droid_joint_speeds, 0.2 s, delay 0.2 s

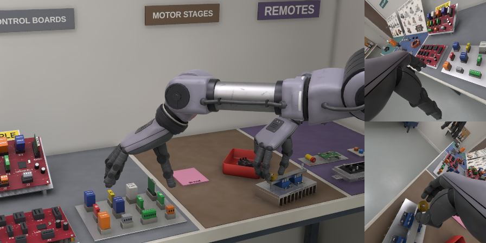R joints -13 21 94 49 -55 -53, 359 -328 939, 0 -2 -100, 73 68 -2, 35, tips 15 22 124, 23 72 125, 5 72 125, -11 40 66, -27 38 60. L joints 30 -17 55 157 49 -167, 622 -17 1035, 0 0 -100, -100 0 0, 96, tips 15 12 123, 26 -105 124, 5 -106 125, -16 -106 122, -40 -102 103. Torso joints 739. Base. Camera 385 926 1483, 16 -94 -32, -99 -17 2

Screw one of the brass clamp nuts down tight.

[0.79, -0.27, -0.84, -0.39, -1.44, -1.97, 0.63, 0.000, 0.000, 0.000, 0.000, 0.000, 0.000, 0.000, 0.000, 0.000, 0.000, 0.000, 0.000, 0.000, 0.000, 0.000, 0.00, 0.00, -0.01, 0.00, 0.00, 0.00, 0.00, 0.000, 0.000, 0.000, 0.000, 0.000, 0.000, 0.000, 0.000, 0.000, 0.000, 0.000, 0.000, 0.000, 0.000, 0.000, 0.000, 0.000, 0.000, 0.00]
